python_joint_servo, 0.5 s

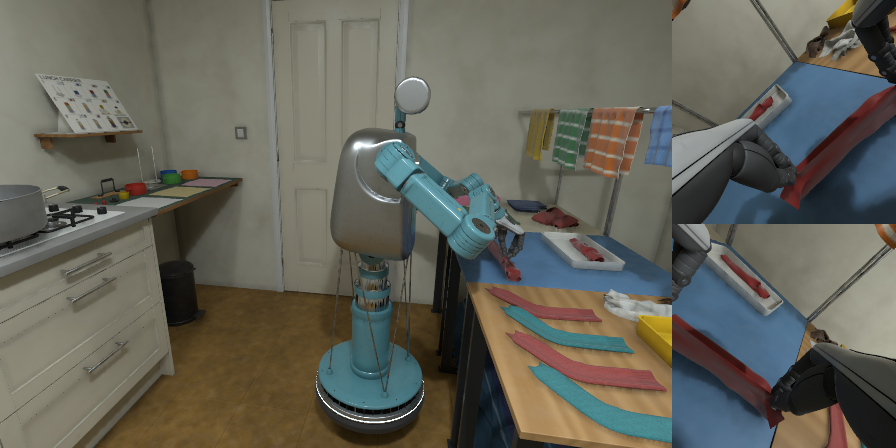R joints 58 31 -69 122 22 -97 76, 463 -100 868, 0 0 -100, 100 -5 0, 0, tips 14 39 126, 20 51 126, 5 49 126. L joints 55 29 -67 121 20 -99 73, 461 92 868, 0 0 -100, -100 -4 0, 0, tips 12 -40 125, 19 -47 124, 4 -49 125. Torso joints 280. Base. Camera 102 -1347 1322, -18 94 -29, 98 18 0
right.servo_j([1.007, 0.547, -1.211, 2.123, 0.377, -1.694, 1.323])
right.gripper.move(0.000)
right.move_thumb(0.014, 0.039, 0.126)
right.move_index(0.020, 0.051, 0.126)
right.move_middle(0.005, 0.049, 0.126)
left.servo_j([0.962, 0.508, -1.165, 2.115, 0.347, -1.721, 1.270])
left.gripper.move(0.000)
left.move_thumb(0.012, -0.040, 0.125)
left.move_index(0.019, -0.047, 0.124)
left.move_middle(0.004, -0.049, 0.125)
torso.move(0.280)
base.move(0.000, 0.000, 0.000)

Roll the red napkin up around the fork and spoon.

right.servo_j([1.028, 0.551, -1.222, 2.109, 0.392, -1.680, 1.326])
right.gripper.move(0.001)
right.move_thumb(0.017, 0.063, 0.116)
right.move_index(0.020, 0.037, 0.120)
right.move_middle(0.005, 0.040, 0.121)
left.servo_j([0.970, 0.504, -1.158, 2.097, 0.354, -1.713, 1.259])
left.move_thumb(0.017, -0.061, 0.117)
left.move_index(0.019, -0.036, 0.120)
left.move_middle(0.005, -0.044, 0.122)
